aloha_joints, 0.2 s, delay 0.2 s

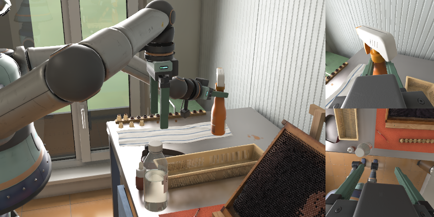R joints 127 37 -105 91 119 -98 52, 437 -184 318, 0 0 -100, 0 -100 0, 80. L joints 97 5 -119 53 35 -66 103, 750 164 224, 85 43 -31, 46 -89 1, 28. Torso joints 374. Camera 234 -959 660, 25 89 -37, 96 -26 0
[1.686, 0.082, -2.074, 0.928, 0.616, -1.155, 1.791, 0.35, 2.222, 0.647, -1.830, 1.581, 2.083, -1.715, 0.904, 1.00, 0.374]

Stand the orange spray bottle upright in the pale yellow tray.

[1.709, 0.148, -2.065, 1.064, 0.524, -0.995, 1.776, 0.30, 2.222, 0.649, -1.829, 1.585, 2.083, -1.715, 0.905, 1.00, 0.374]
